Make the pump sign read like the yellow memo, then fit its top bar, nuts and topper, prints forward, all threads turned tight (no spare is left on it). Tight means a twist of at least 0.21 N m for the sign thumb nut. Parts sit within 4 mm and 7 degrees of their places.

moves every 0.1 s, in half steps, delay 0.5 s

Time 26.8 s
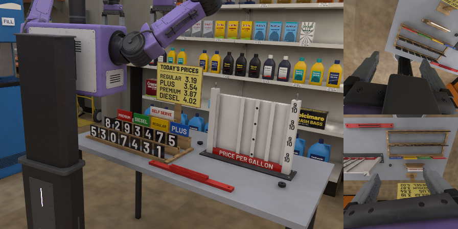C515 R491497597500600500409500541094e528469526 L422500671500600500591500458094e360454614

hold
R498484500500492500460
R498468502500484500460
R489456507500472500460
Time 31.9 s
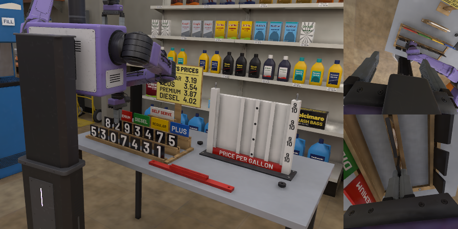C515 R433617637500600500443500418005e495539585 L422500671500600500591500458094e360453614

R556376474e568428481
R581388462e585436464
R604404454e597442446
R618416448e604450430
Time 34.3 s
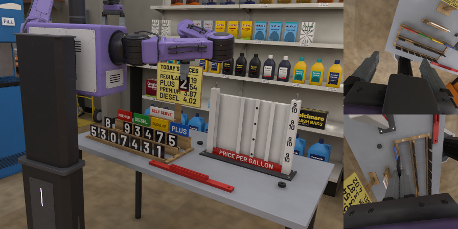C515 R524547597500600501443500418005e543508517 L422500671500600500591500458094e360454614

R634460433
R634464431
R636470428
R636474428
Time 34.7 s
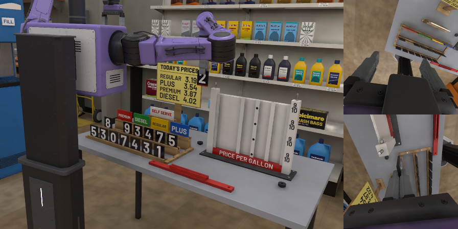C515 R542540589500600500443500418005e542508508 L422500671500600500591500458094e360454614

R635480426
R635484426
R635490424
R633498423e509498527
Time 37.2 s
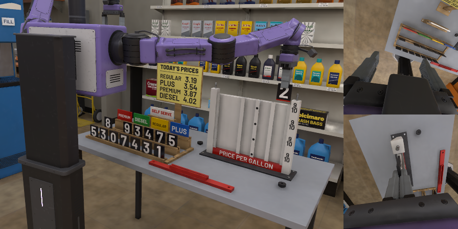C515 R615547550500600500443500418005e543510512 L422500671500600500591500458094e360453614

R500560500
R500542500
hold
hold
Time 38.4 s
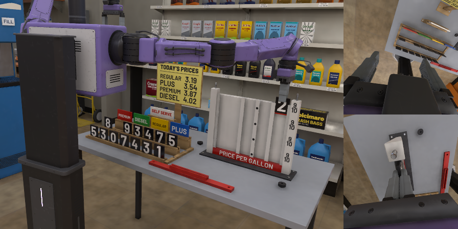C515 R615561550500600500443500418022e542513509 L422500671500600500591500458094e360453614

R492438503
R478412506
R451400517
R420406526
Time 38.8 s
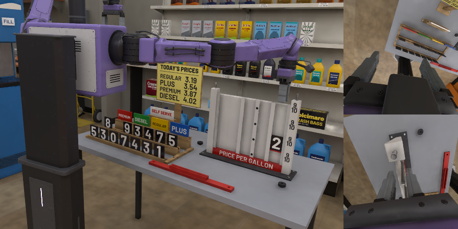C515 R615561550500600500443499418026e542513509 L422500671500600500591500458094e360453614

R391430537500502500500
R370464547
R360494552
R355516556500500502500
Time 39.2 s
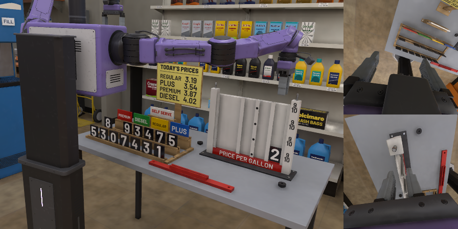C515 R612549551500600500443500418026e542511508 L422500671500600500591500458094e360453614

R355528558
R353536561
R355540560
R355544560
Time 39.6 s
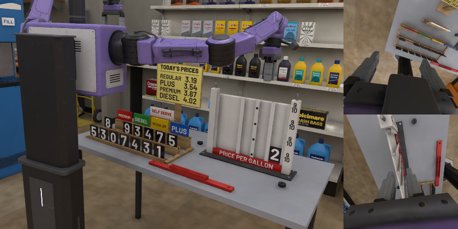C515 R592541558501600500443501418026e540511498 L422500670500600500591500458094e360453614

R357548558
R357550558
R357550556
R357550556
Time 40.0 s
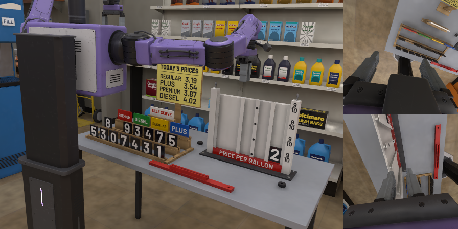C515 R572545567501600500443501418026e538513493 L422500671500600500591500458094e360453614

R357552554
R357554554
R356554550e520506564 Le500500498
R356556548
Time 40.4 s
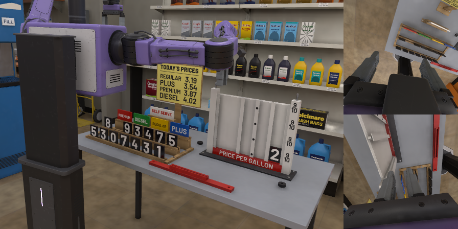C515 R548553577501600500443501418026e538513494 L422500671500600500591500458094e360453614

R356556546
R356558546
R358558544
R357560540
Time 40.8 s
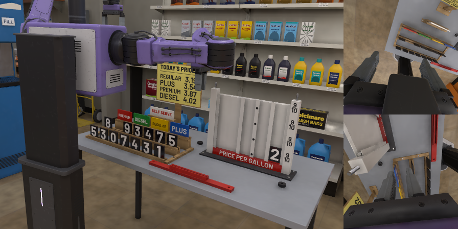C515 R528560584501600500443501418026e541512501 L422500671500600500591500458094e360453614

R357560538e496526625
R357560536e487534630
R357562534e475538635
R356564532e463540636
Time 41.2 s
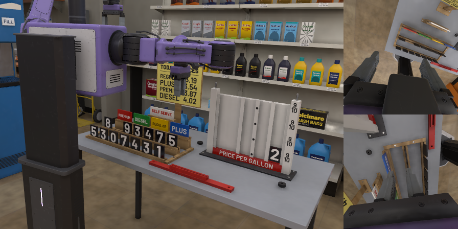C515 R506569591501600500443500418026e543515516 L422500671500600500591500458094e360453614

R358566530e449544636
R358566528e438544631
R360570528e428548624
R360572526e415550617
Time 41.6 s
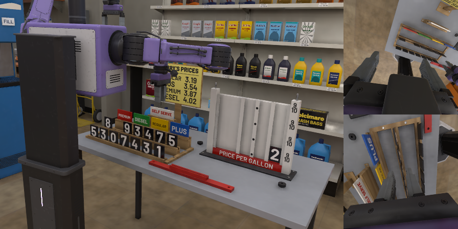C515 R481580597501600500443500418026e542519536 L422500671500600500591500458094e360453614

R364578525e406556606
R368582525e401560592
R382588524e403564572
R405594519e414564549
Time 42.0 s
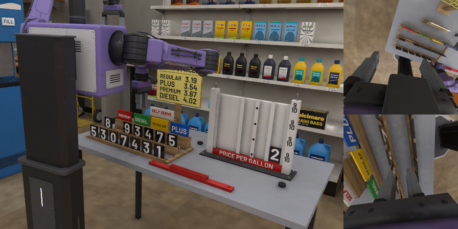C515 R459591602500600500443500418026e533526557 L422500671500600500591500458094e360453614

R435598512e436560524
R464596505e458556504
R484586504e475550492
R496572500e485540487
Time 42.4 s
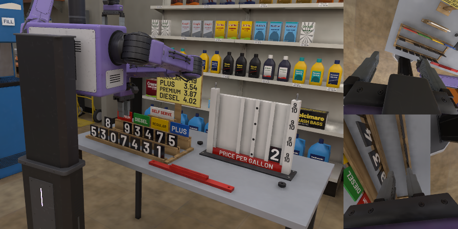C515 R442602605501600500443500418026e518535573 L422500671500600500591500458094e360454614

R502552500e491528489
R502530500
hold
hold
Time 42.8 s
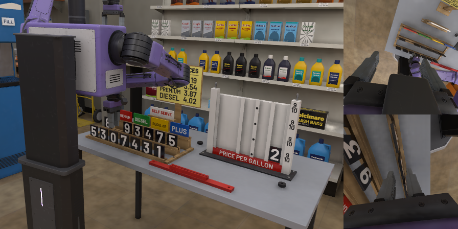C515 R433616607500600500443500418026e509544576 L422500671500600500591500458094e360454614

R500502500
hold
hold
R500500500500500500480
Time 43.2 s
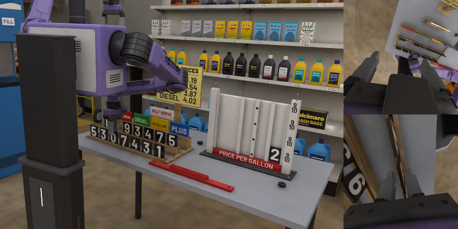C515 R433623607500600500443500418026e508547574 L422500671500600500591500458094e360453614

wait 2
R500500500500500500497
R500490500
R500470500
R500442500500500500506e511472509
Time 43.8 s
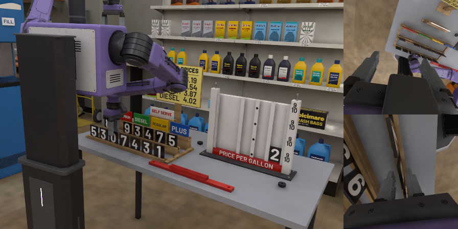C515 R433623607500600500443500418006e508547574 L422500671500600500591500458094e360453614

R500414500e515456515
R510392497e525444512
R524376496e537430506
R547374489e555424489
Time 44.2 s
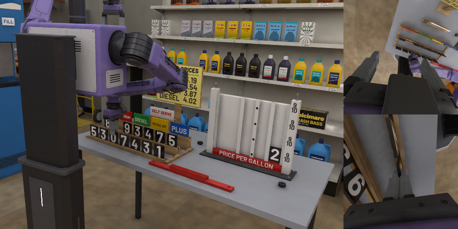C515 R433622607500600500443500418005e508547575 L422500671500600500591500458094e360453614

R573380485e569422469
R595392481e583428446
R610402477e587432427
R620410474e586440411
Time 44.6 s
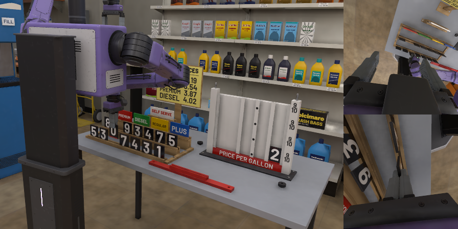C515 R434607607500600501443500418005e512539576 L422500671500600500591500458094e360454614

R624416472e582446397
R628422469e575452386
R630426469e565458379
R631430467
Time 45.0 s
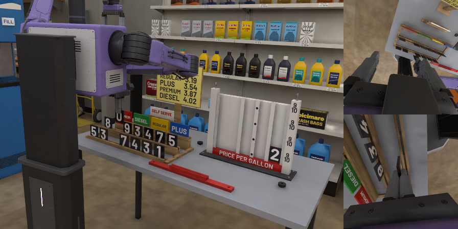C515 R445591605500600501443500418005e524527570 L422500671500600500591500458094e360453614

R631432465
R631434463
R631434463
R633434463
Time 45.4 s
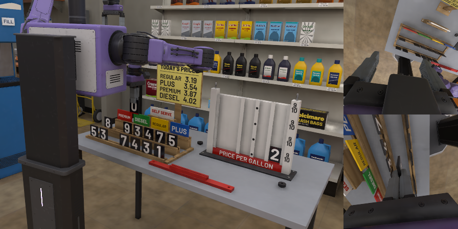C515 R464577601500600501443500418005e536519553 L422500671500600500591500458094e360454614

R633436461
R635438461
R635438461
R635438461
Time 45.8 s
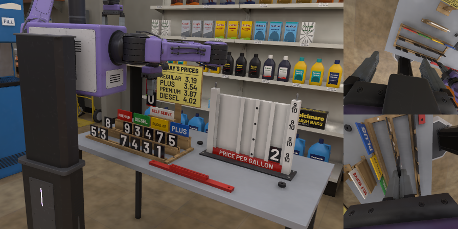C515 R484567596500600501443500418005e543514532 L422500671500600500591500458094e360453614

R635438459
R635440459
R635442459
R637444458
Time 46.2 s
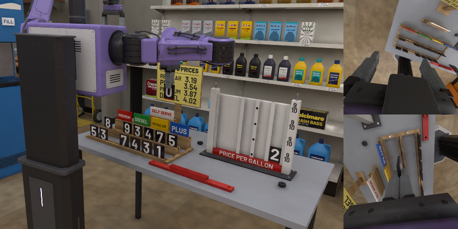C515 R505557590500600501443500418005e543511513 L422500671500600500591500458094e360453614

R637446458
R638448456
R638450456
R640454454
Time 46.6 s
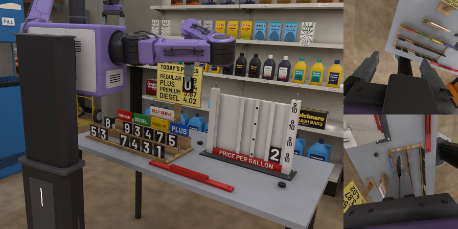C515 R526547584500600501443500418005e541511502 L422500671500600500591500458094e360453614

R640458454
R640466454
R642474454
R642488452
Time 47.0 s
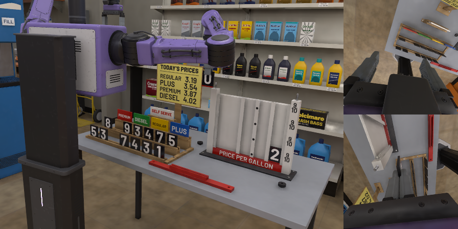C515 R547539578499600500443500418005e540511498 L422500671500600500591500458094e360453614

R642504450
R632524451e509502527
R620538454e511506527
R599550462
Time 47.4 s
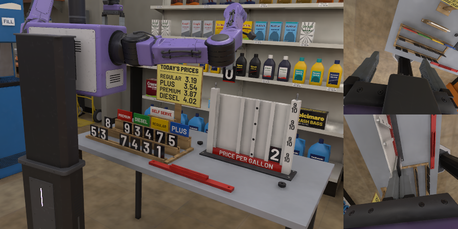C515 R569532571499600500443500418005e540510500 L422500671500600500591500458094e360453614

R572560473
R542564482
R521560490
R508546495
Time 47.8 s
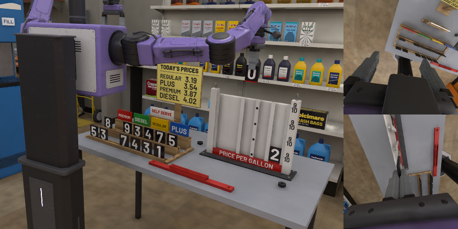C515 R590533564499600500443500418005e541510504 L422500671500600500591500458094e360454614

R502528498
hold
R500504500
hold
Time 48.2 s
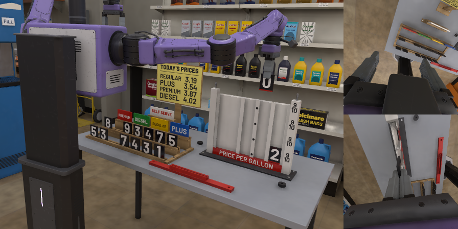C515 R601542560499600500443500418005e542511505 L422500671500600500591500458094e360454614

hold
R500506500
R498512498
R498522498
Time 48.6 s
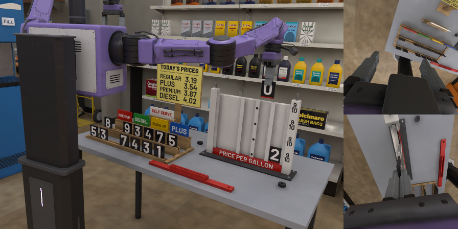C515 R602546559500600500443500418005e541511504 L422500671500600500591500458094e360454614

R500530498
R500542500
R500554500
R500562500
R500560500
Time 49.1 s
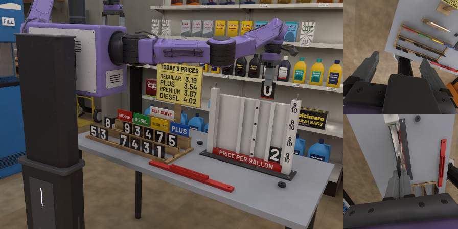C515 R602548559500600500443500418005e541512504 L422500671500600500591500458094e360454614

R500544500
hold
hold
hold
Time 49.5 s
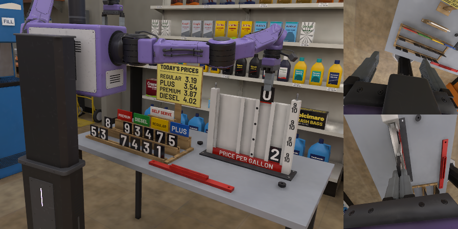C515 R602556559500600500443500418005e541513503 L422500671500600500591500458094e360454614

hold
R500500498500500500521
hold
hold
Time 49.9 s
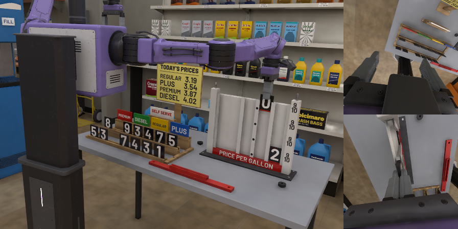C515 R602561559500600500443500418005e541513502 L422500671500600500591500458094e360454614

hold
R500496500
R500478500
R496456502
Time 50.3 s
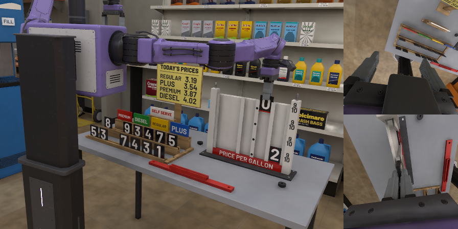C515 R602561559500600500443500418026e541513502 L422500671500600500591500458094e360454614

R484430506
R467414509
R433416517
R402430524
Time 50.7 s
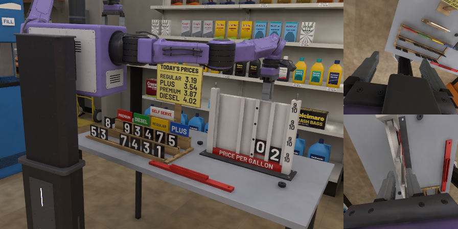C515 R602561559500600500443500418026e541513502 L422500671500600500591500458094e360454614

R377462532
R365492539
R362520544
R360536546
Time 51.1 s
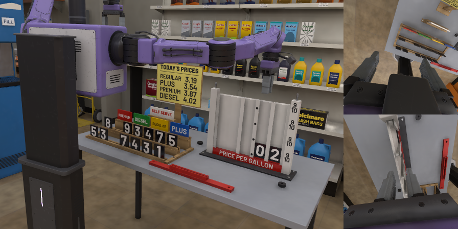C515 R599551560500600500443500418026e541512501 L422500671500600500591500458094e360454614

R360546546
R362550548
R364554547
R364556547
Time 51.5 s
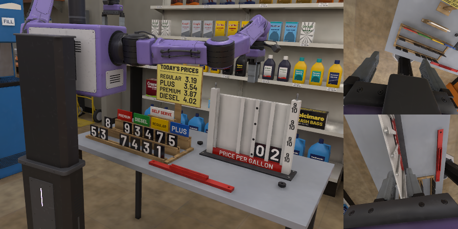C515 R581545565501600500443501418026e538512495 L422500671500600500591500458094e361454614

R366560547
R366562549
R368564549
R368564549
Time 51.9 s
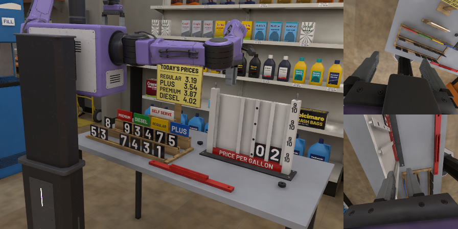C515 R557552573501600500443501418026e538513493 L422500671500600500591500458094e361454614

R370564549e521510566 Le500498500
R370564549
R370566549
R372568549
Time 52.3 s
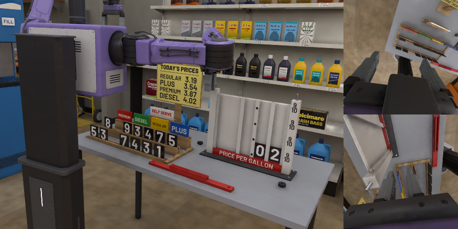C515 R539560580501600500443500418026e539513497 L422500671500600500591500458094e360454614

R376572550
R378574550e501538614
R382580552e492548619
R386586551
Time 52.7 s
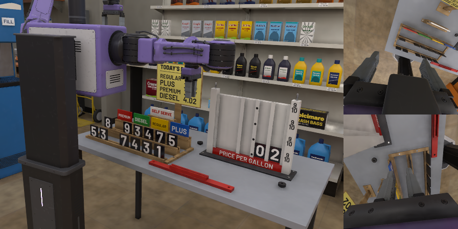C515 R519570587501600500443500418026e542515509 L422500671500600500591500458094e360453614

R395592553
R407598551
R422600546e462560588
R437600536e462562566
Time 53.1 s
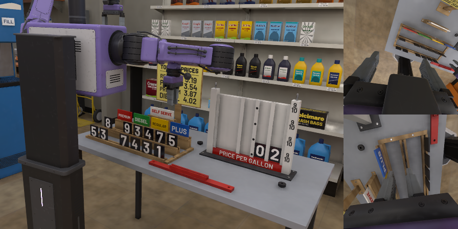C515 R499582595500600500443500418026e543520526 L422500671500600500591500458094e360453614

R460596524
R479588512
R494574505
R500558500
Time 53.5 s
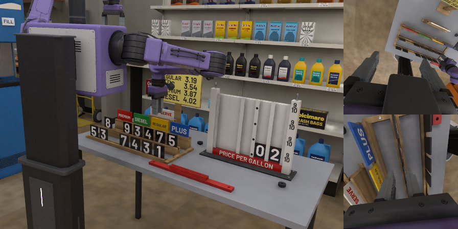C515 R483596603500600500443500418026e538529544 L422500671500600500591500458094e360454614

R502538500
hold
hold
hold
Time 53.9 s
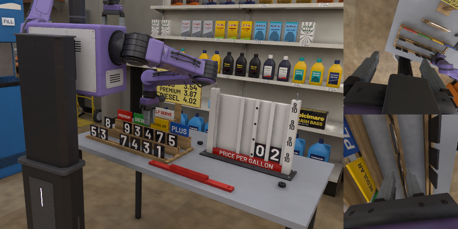C515 R476611607500600500443500418026e534536549 L422500671500600500591500458094e360453614

hold
R500500500500500500480
hold
hold
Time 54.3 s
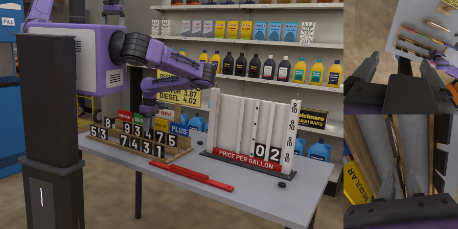C515 R477617607500600500443500418026e533538550 L422500671500600500591500458094e360453614

hold
R500496500
R500480498500500500497e504496496
R500458498e508486495
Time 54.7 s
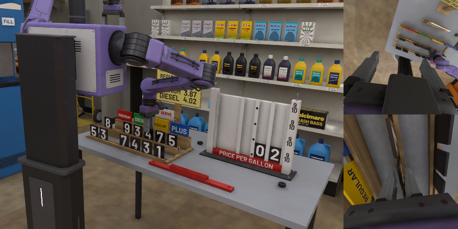C515 R477617607500600500443500418005e533538550 L422500671500600500591500458094e360453614

R500426500e512472497
R502400500500500500506e516456496
R518382494e523444484
R537372486e529434467
R560374478e533430447
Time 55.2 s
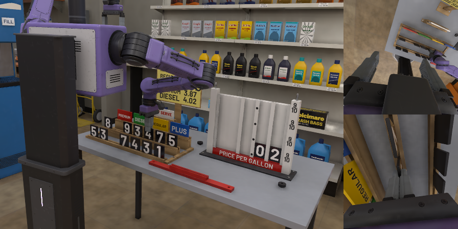C515 R476615607500600500443500418005e534538549 L422500671500600500591500458094e360453614

R579378470e531436429
R595386465
R603392464
R609398461
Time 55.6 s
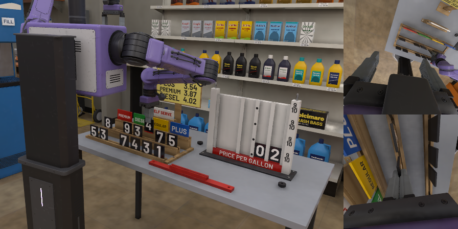C515 R478600607500600501443500418005e537530547 L422500671500600500591500458094e360453614

R611402461
R613406459
R615408459
R618412458
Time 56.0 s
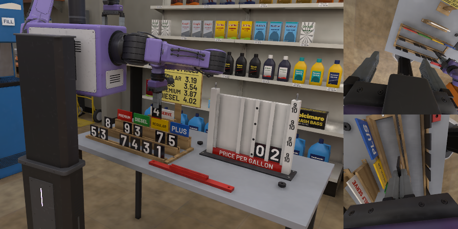C515 R490582602500600501443500418005e542520534 L422500671500600500591500458094e360454614

R622414458
R624418458
R627422459
R629426459
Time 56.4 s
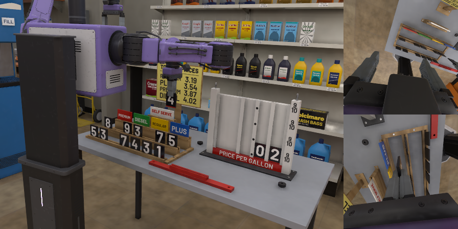C515 R509564596500600501443500418005e543514519 L422500671500600500591500458094e360454614

R631430459
R634436457
R636442456
R638448456
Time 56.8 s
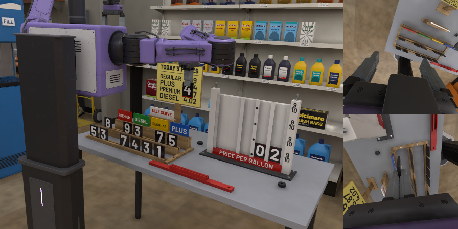C515 R526553590500600501443500418005e542511508 L422500671500600500591500458094e360454614

R640454454
R640464454
R638476452
R628500451
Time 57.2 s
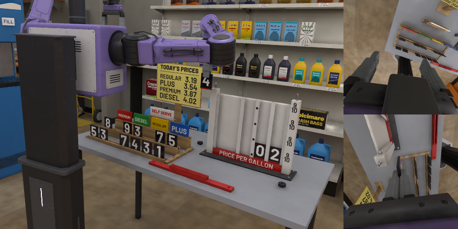C515 R546542584499600500443500418005e541510503 L422500671500600500591500458094e360454614

R612524451
R586546459
R563558468
R538560480
